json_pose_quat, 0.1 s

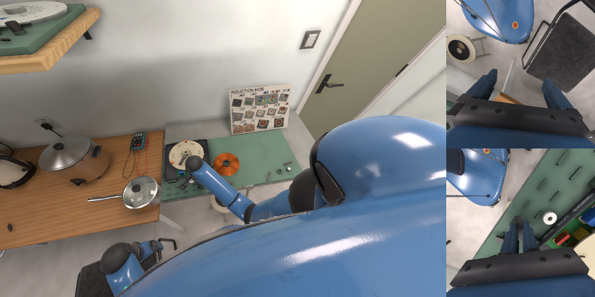R 417 -60 849, 0 0 -100, 86 51 0, 14. L 221 248 861, 0 0 -100, -20 98 0, 94. Base. Camera 94 -32 1620, 51 -26 -82, -45 -89 0
{"right": {"position": [0.417, -0.060, 0.849], "rotation": [0.001, -0.494, -0.870, 0.000], "gripper": 0.014}, "left": {"position": [0.221, 0.248, 0.861], "rotation": [0.001, 0.100, -0.995, 0.001], "gripper": 0.094}, "base": [0.000, 0.000, 0.000]}

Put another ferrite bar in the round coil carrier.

{"right": {"position": [0.435, -0.056, 0.875], "rotation": [0.001, -0.524, -0.852, 0.000], "gripper": 0.000}}
